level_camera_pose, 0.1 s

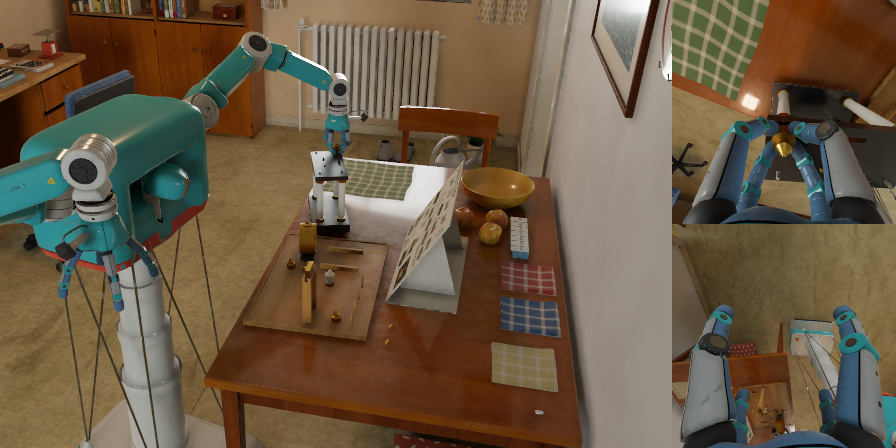R -362 638 959, -1 100 0, -45 -1 89, 126, tips 0 -73 123, 72 0 123, 0 72 123, -72 0 123. L 17 884 2119, -1 100 0, 84 0 -54, 19, tips 0 16 122, 16 0 122, 0 -16 122, -16 0 122. Base. Camera 1847, 1 48 88, 100 -2 0
R409660490499600500455499589126t500500500i500500500m500500500r500500500 L504721780499600500584500446019t500500500i500500500m500500500r500500500 B500500500

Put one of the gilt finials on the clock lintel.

R410660490 L504721780499600500556500417004t500487494i483501491m501518490r516501491
